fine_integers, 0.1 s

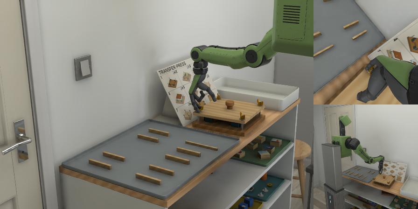R 562 -158 115, -54 -26 -80, 71 36 -60, 45, tips 15 8 124, 22 96 126, 6 40 64, -12 93 121. Base. Camera -665 1392 766, 67 -67 -31, -72 -70 -2
56201,-15839,11540,-14134,-22929,7520,4513,1475,783,12439,2152,9606,12576,568,3986,6392,-1235,9255,12149,0,0,0

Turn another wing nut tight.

56149,-14518,11529,-17254,-19919,6494,4477,1478,783,12440,2227,9596,12543,548,4035,6432,-1229,9250,12153,0,0,1
